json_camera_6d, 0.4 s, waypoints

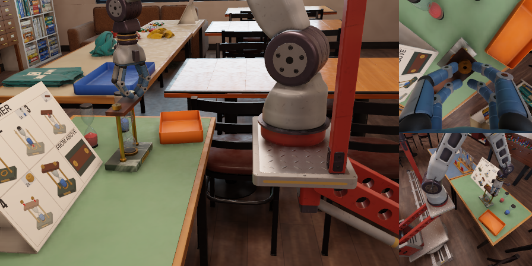R -204 -125 1207, 3 92 39, 80 -26 54, 22, tips 19 -19 147, 18 19 146, -18 11 144, -18 -14 145. Base. Camera 1337, -3 -92 -39
{"arm": {"position": [-0.204, -0.125, 1.207], "rotation": [-0.594, -0.297, 0.748, 0.804, -0.257, 0.537], "gripper": 0.022, "thumb": [0.019, -0.019, 0.147], "index": [0.018, 0.019, 0.146], "middle": [-0.018, 0.011, 0.144], "ring": [-0.018, -0.014, 0.145]}, "base": [0.000, 0.000, 0.000]}

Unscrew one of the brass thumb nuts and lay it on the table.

{"arm": {"position": [-0.197, -0.131, 1.221], "rotation": [-0.998, 0.052, -0.044, -0.061, -0.389, 0.919], "gripper": 0.007, "thumb": [0.019, -0.014, 0.146], "index": [0.018, 0.012, 0.144], "middle": [-0.018, 0.010, 0.144], "ring": [-0.018, -0.014, 0.144]}, "base": [0.000, 0.000, 0.000]}
